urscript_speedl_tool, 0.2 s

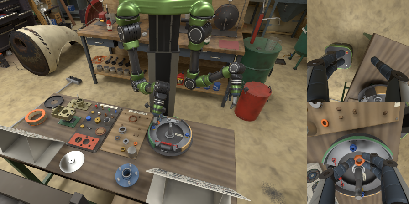R 14 863 744, -1 100 -1, 35 1 94, 16, tips 0 -16 145, 12 17 146, -12 18 146. L 503 830 877, -1 100 -1, -4 -1 -100, 61, tips 0 40 145, 12 -39 147, -12 -39 147. Base. Camera 998, -1 68 73, 100 1 0

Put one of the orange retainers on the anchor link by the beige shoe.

speedl(in_tool([-0.198, 0.175, -0.005, -0.01, 0.00, -0.12]), a=5) # right
rq_move(252) # right
set_thumb([0.000, 0.000, 0.000]) # right
set_index([0.000, 0.000, 0.000]) # right
set_middle([0.000, 0.000, 0.000]) # right
speedl(in_tool([0.002, 0.000, 0.001, 0.00, 0.00, 0.00]), a=5) # left
rq_move(130) # left
set_thumb([0.000, 0.000, 0.000]) # left
set_index([0.000, 0.000, 0.000]) # left
set_middle([0.000, 0.000, 0.000]) # left
set_base([0.000, 0.000, 0.00])
